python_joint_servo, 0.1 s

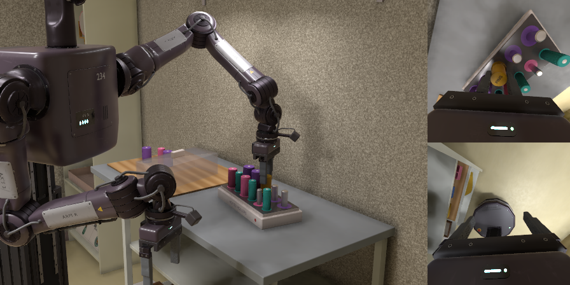R joints -8 -7 -14 117 -22 -113 34, 377 -92 39, 0 0 -100, 0 -100 0, 110. L joints -40 125 7 99 -49 20 119, 436 453 98, 0 0 -100, -5 -100 0, 33. Torso joints 731. Base. Camera 916 -984 605, -40 88 -25, 91 42 0
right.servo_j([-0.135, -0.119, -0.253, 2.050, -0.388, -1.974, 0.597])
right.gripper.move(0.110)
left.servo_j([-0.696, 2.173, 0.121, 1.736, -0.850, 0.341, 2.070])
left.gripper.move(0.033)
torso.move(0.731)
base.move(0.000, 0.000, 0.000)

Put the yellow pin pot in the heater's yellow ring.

right.servo_j([-0.134, -0.119, -0.252, 2.048, -0.388, -1.974, 0.596])
left.servo_j([-0.719, 2.171, 0.128, 1.730, -0.835, 0.331, 2.073])
left.gripper.move(0.025)
